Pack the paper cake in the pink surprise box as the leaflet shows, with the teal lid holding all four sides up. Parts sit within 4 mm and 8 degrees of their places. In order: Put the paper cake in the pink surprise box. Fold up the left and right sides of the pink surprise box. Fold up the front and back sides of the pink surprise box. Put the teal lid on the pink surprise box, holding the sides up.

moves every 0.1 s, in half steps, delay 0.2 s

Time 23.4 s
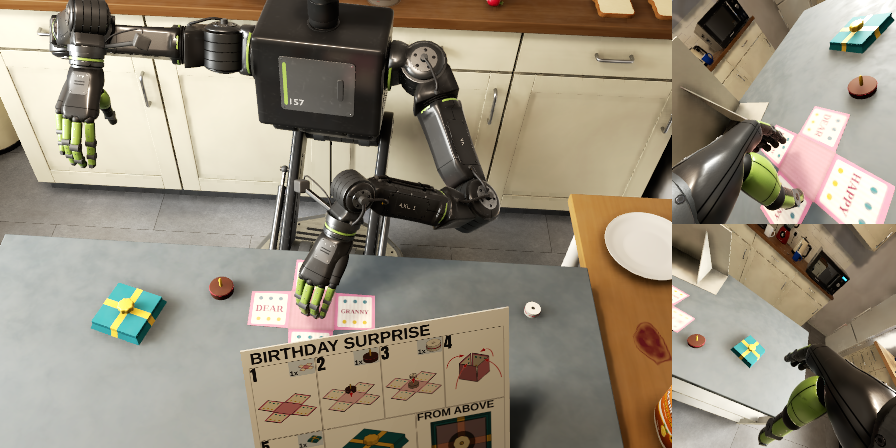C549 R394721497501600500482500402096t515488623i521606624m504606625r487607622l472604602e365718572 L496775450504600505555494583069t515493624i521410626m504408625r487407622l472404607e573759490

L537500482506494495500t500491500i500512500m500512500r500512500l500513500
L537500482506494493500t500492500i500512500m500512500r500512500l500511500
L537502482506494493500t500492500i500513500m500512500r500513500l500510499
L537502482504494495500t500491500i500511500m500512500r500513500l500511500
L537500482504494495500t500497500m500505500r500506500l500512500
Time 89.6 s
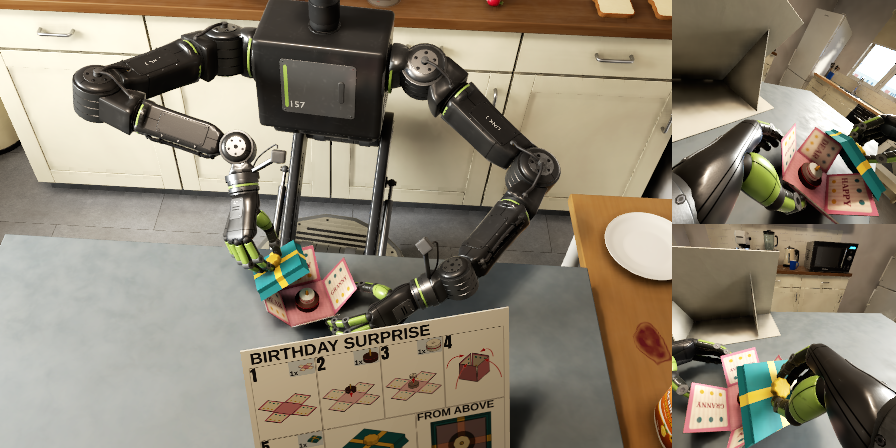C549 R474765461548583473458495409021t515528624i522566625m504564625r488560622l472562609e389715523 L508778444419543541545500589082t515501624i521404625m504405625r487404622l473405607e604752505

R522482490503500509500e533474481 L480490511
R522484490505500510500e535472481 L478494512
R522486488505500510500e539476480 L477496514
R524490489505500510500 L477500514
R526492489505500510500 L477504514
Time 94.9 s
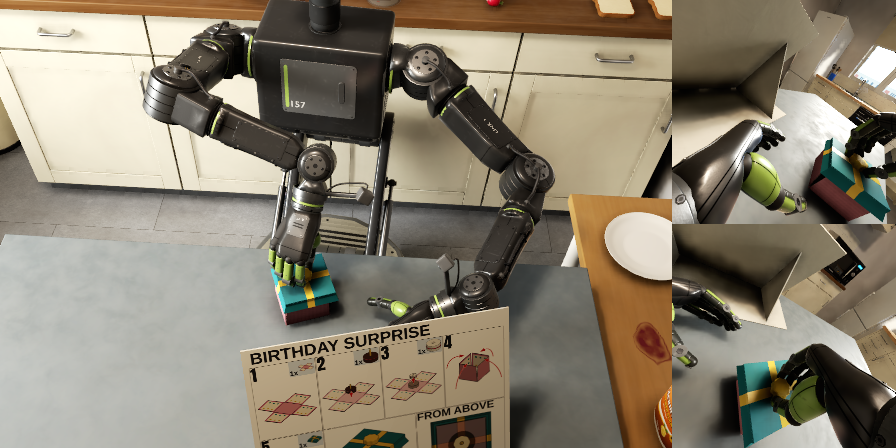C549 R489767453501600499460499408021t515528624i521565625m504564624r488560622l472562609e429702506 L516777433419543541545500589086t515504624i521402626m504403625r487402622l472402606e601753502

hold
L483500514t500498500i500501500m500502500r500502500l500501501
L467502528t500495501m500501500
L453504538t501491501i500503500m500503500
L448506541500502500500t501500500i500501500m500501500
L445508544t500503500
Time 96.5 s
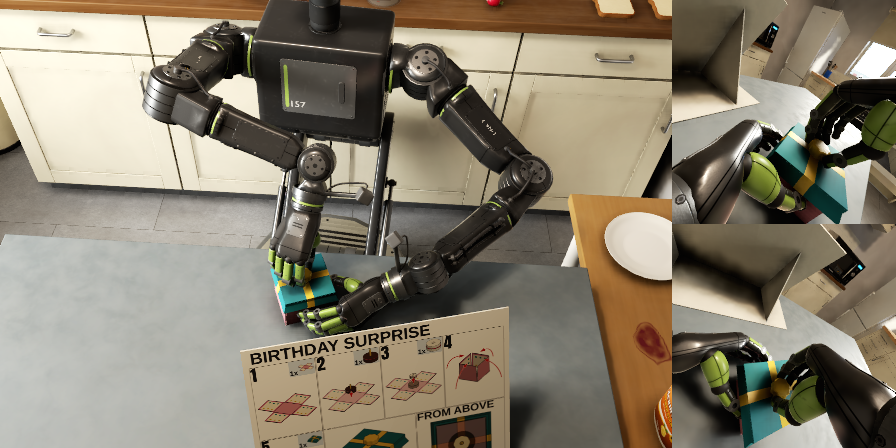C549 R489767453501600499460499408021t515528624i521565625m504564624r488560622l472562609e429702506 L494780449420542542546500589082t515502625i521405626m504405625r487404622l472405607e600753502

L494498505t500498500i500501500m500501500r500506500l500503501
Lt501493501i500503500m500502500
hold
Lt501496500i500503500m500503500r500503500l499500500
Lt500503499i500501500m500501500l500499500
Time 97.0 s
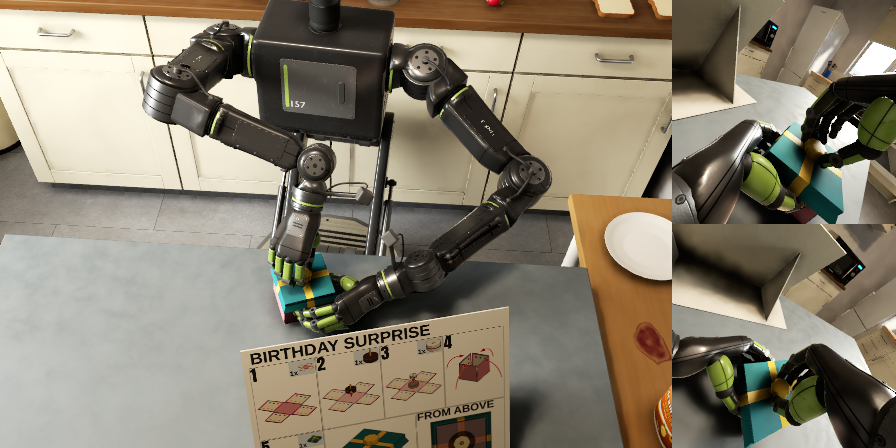C549 R489767453501600499460499409021t515528624i521565625m504564624r488560622l472562609e429702506 L493780450420542542546500589079t515499625i521405625m504406625r487409622l473410609e600753501

hold
R499496502 Lt500503500i500499500
R499492502
R499488502500498500500 Lt501499500i500501500m500501500r500502500l500501500
R497486503 Li500501500m500497500r500493500l499494497
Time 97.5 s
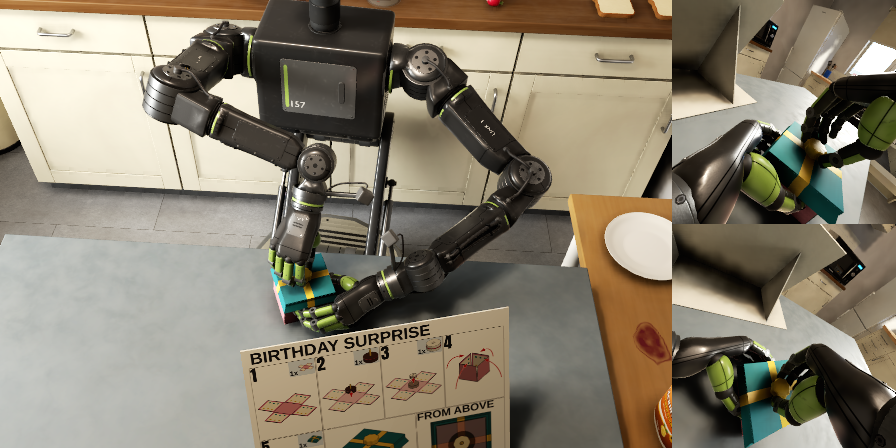C549 R489767453501600499460499408021t515528624i521565625m504564624r488560622l472562609e429702506 L493780450420542542546500589080t514502624i521405625m504408625r487411622l473410609e600753501

R497486503500500500500 Li500502500m500501500r500501500l500501500
R498486501
R499488502
Lt500499500r500502500
hold
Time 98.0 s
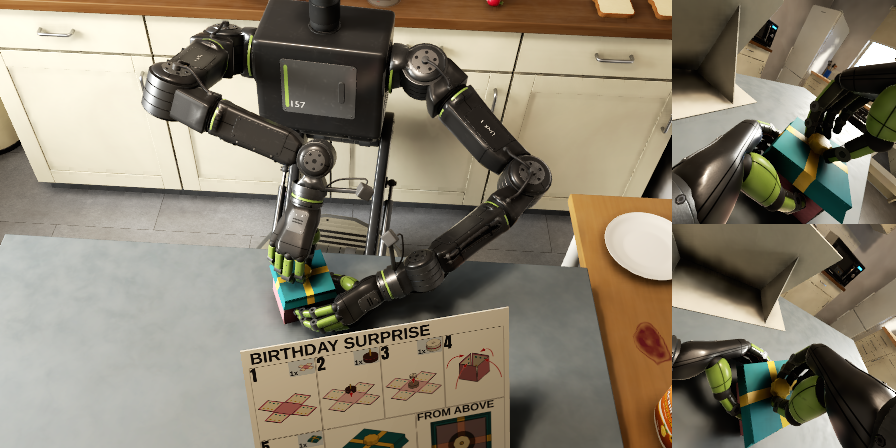C549 R489764453501600499460500408021t515528624i521565625m504564624r488560622l472562609e429700506 L493780450420542542546500589079t515501624i521406625m504408625r487412622l473411609e600753501

Lt500498500i500502500m500501500r500501500
Ll500501500
L504496499i500501500l499500500
L514496494t500501500i500498500m500497500r500495500l499496499
L525496487t500504500i500496500m500494500r500490500l500492498
L528494483i500496500m500494500r500490500
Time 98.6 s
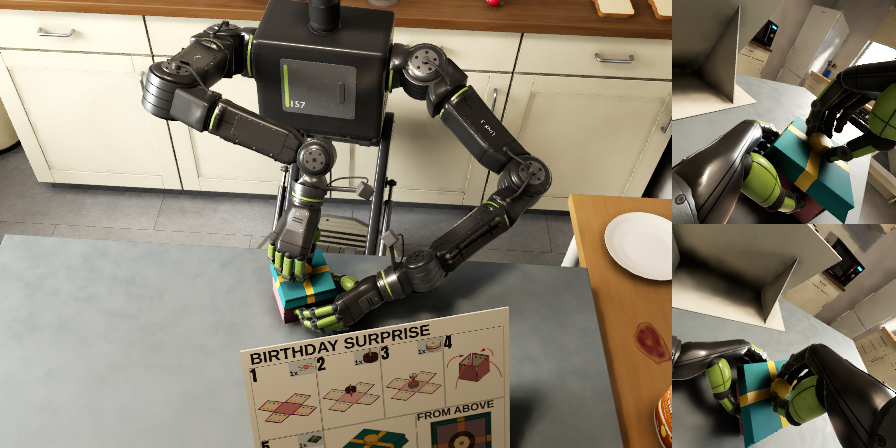C549 R489764453501600499460500408021t515528624i521565625m504564624r488560622l472562609e429700507 L493780450420543542546500589076t515499624i521407625m504409625r488414622l473412609e600753502

L535492473l500495498
L546490464
L553488455
L554488453
L543490461e491492489
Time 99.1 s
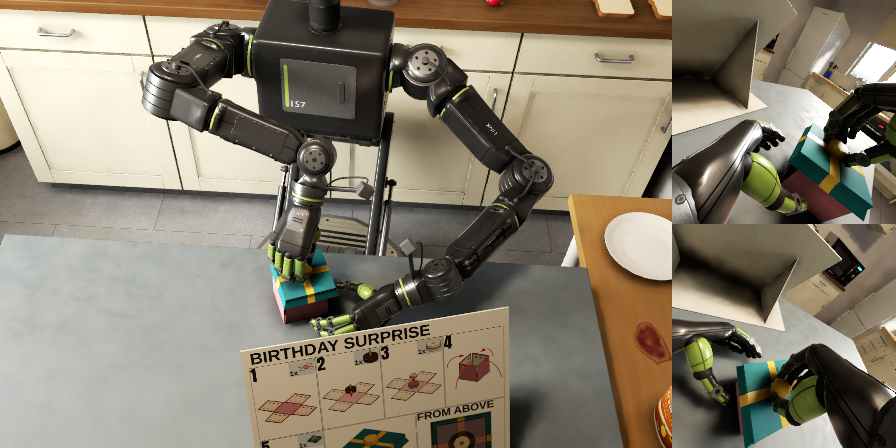C549 R489764453501600499460500408021t515528624i521565625m504564624r488560622l472562609e429700507 L502779443420542542546500589086t515504624i521403625m504403625r487403622l472403606e601754503

L531492472
L517494484
hold
L499496502
hold
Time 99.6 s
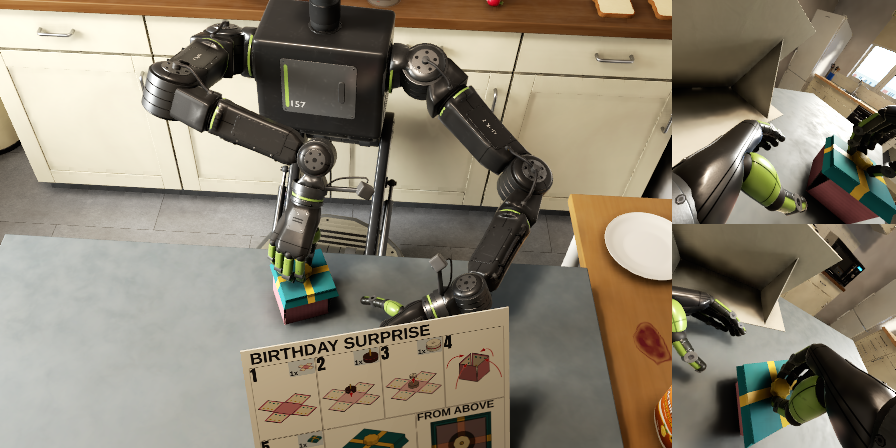C549 R489764453501600499460500408021t515528624i521565625m504564624r488560622l472562609e429700507 L513777434420542542546500589086t515504624i521403625m504403625r487403622l472402606e599753501

hold
R495502503 L499498502
R493504504
R490506505
R489508507
R491508508
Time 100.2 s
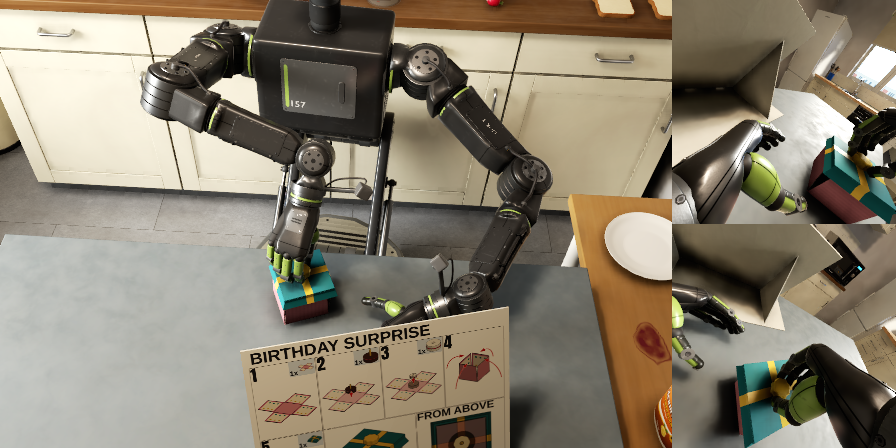C549 R488764453501600499460500408021t515528624i521565625m504564624r488560622l472562609e428700507 L513777433420542541546501589086t515504624i521403625m504403625r487403622l472402606e599753501

R492506506
hold
hold
hold
R498502501
R497506503
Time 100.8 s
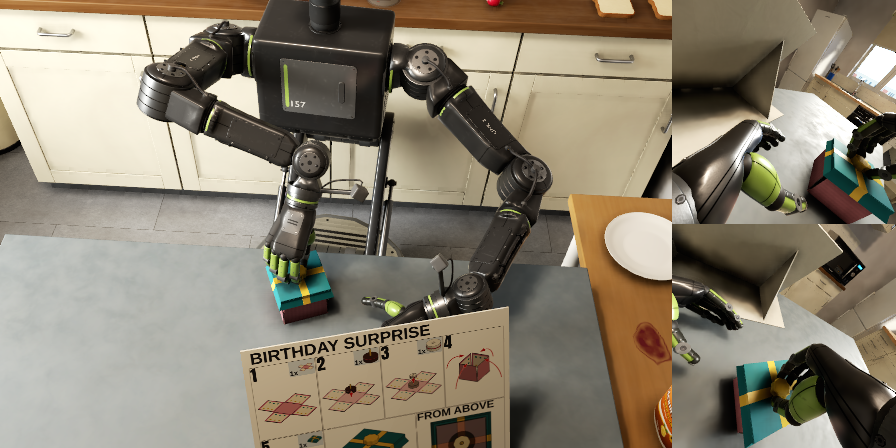C549 R487766454501600499460500408021t515528624i521565625m504564624r488560622l472562609e426701507 L513777434420542541546500589086t515504624i521403625m504403625r487403622l472402606e599753501

R499510504
R499498502
hold
hold
hold
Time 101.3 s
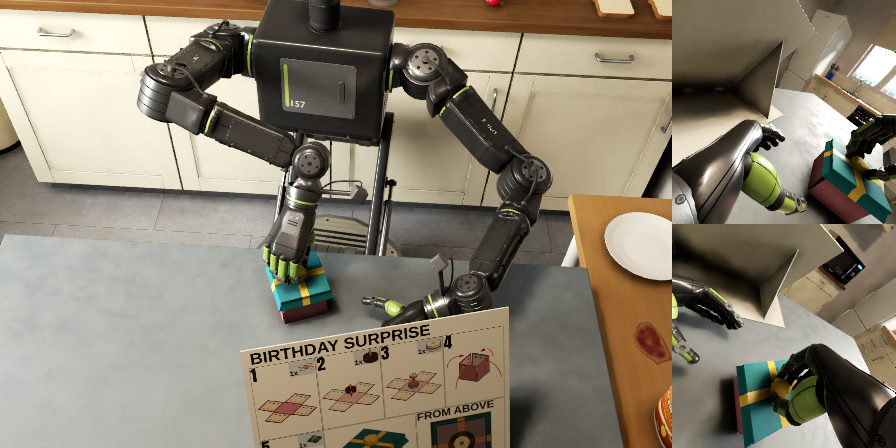C549 R487767454501600499460499408021t515528624i521565625m504564624r488560622l472562609e426701507 L513777434420542541546500589086t515504624i521403625m504403625r487403622l472402606e599753501

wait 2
Rt502516496i499488496
Rt501508499i499494499m500497499
Rt500499500i500501500m500501500
Rt500498500i500503500m500503500r500503500l500503500
R497498503t500496500i500504500m500504500r500505500l500505500
Rt500492500i500509500m500510500r500515500l500511501
Rt500491500i500509500l500512500
Rt500495500i500508500l500510500
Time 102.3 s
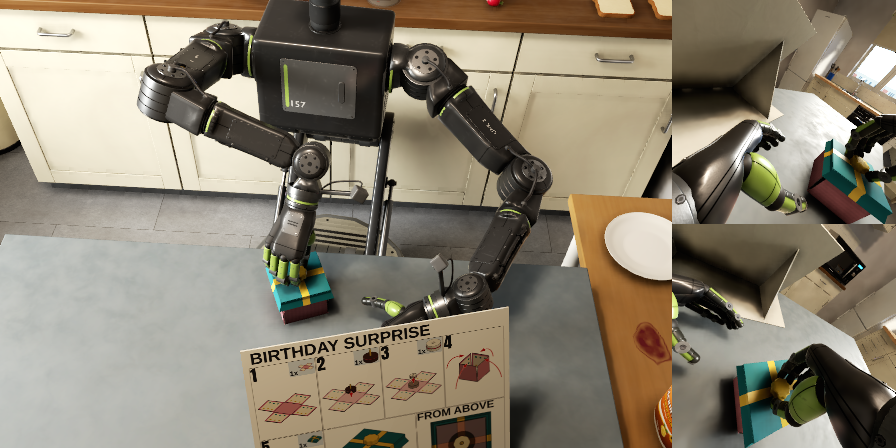C549 R486767454501600499460500408029t515524624i521569625m504568625r488565622l472566609e426701507 L513777434420542541546500589086t515504624i521403625m504403625r487403622l472402606e599753501

Ri500503500
Ri500499500
hold
Ri500498500l501500500
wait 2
R499478502 L505490504
R498454501 L512480508
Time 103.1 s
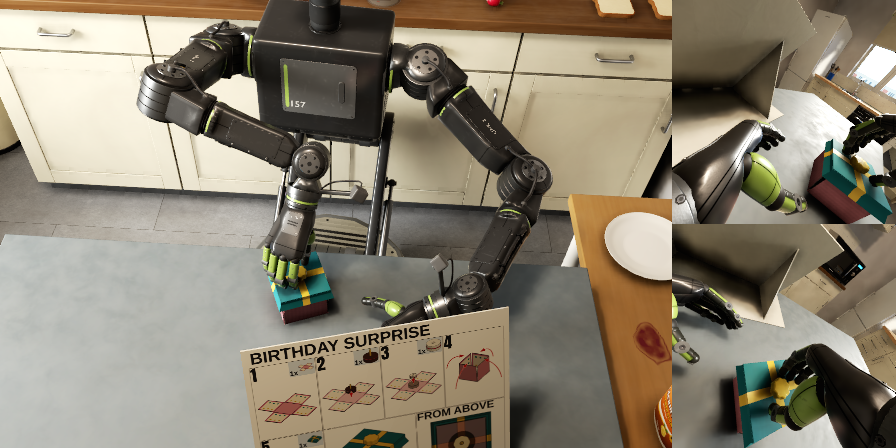C549 R486767454501600499460500408042t515518624i521576625m504575625r488576622l473578609e426701507 L513777434420542541546500589086t515504624i521403625m504403625r487403622l472402606e599753501

R490428505 L516474509
R479414508 L516474509
R467410511 L519474508
R461418511 L517474507
R468436509 L515476507
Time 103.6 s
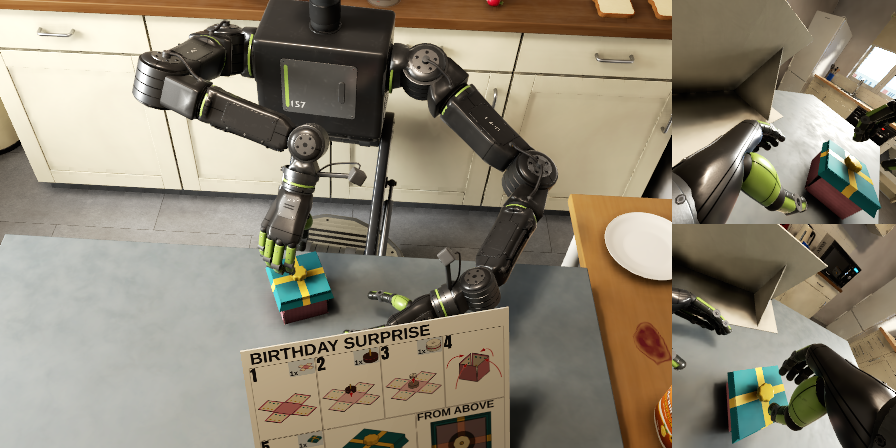C549 R485754455501600499460499408042t515518624i521575625m504575625r488576622l473578609e424695510 L517773435420542541546500589086t515504624i521403625m504403625r487403622l472402606e602751503

R479458508 L511482505
R490478505 L505490504
L501494502
hold
hold
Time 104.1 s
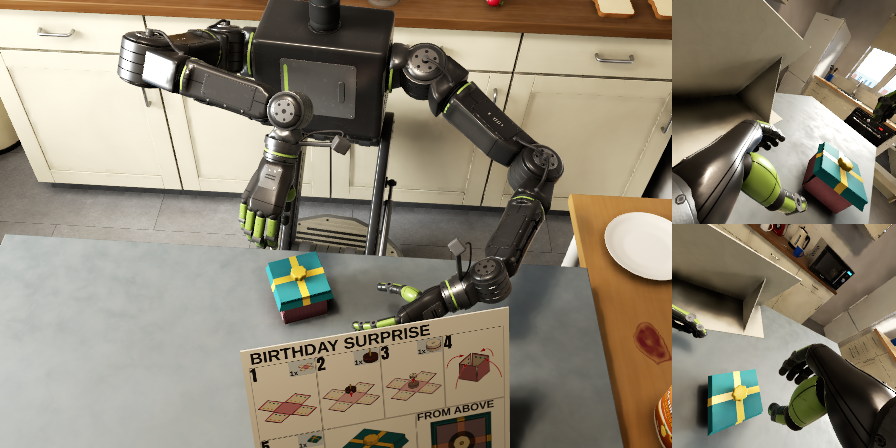C549 R478739457501600499460500408042t515518624i521575625m504575625r488576622l473578609e418689515 L520768436420542541546500589086t515504624i521403625m504403625r487403622l472402606e605749505

hold
hold
hold
hold
hold
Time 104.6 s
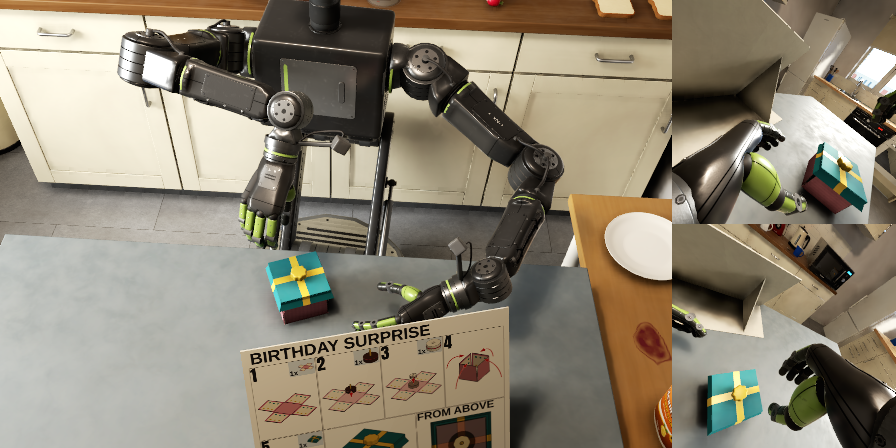C549 R478739457501600499460500408042t515518624i521575625m504575625r488576622l473578609e418689515 L520768436420542542546500589086t515504624i521403625m504403625r487403622l472402606e605749505

hold
hold
hold
hold
hold
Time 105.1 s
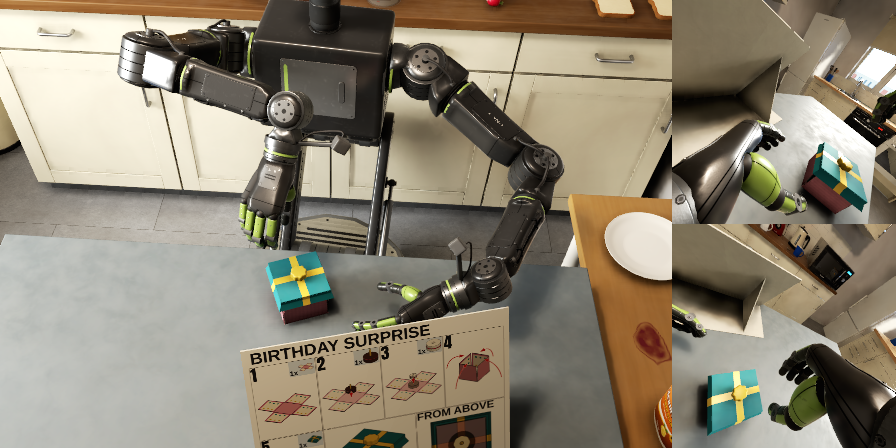C549 R478739457501600499460500408042t515518624i521575625m504575625r488576622l473578609e418689515 L520768436420542542546500589086t515504624i521403625m504403625r487403622l472402606e605749505

done
